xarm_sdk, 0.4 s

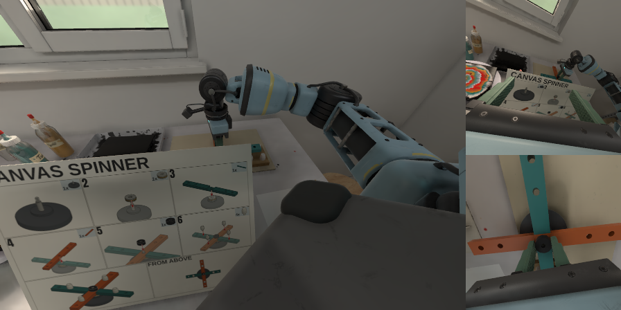R 541 -311 81, 0 1 -100, 88 -47 0, 30. L 432 126 351, 57 -72 -39, -70 -68 21, 110. Base. Head -43 43. Camera 200 -57 431, 53 -51 -68, -69 -73 0
right.set_servo_cartesian([540.7, -311.2, 81.2, -179.8, -0.3, 61.9])
right.set_gripper_position(235)
left.set_servo_cartesian([431.8, 125.5, 351.0, 152.3, -63.5, -20.9])
left.set_gripper_position(850)
base.move(0.0, 0.0, 0.0)
head.move(-43.5, 42.6)

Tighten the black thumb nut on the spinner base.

right.set_servo_cartesian([540.7, -311.2, 81.3, -179.5, 0.2, 10.5])
right.set_gripper_position(166)
left.set_servo_cartesian([431.9, 125.6, 350.9, 152.3, -63.5, -20.9])
base.move(-0.1, 0.0, 0.0)
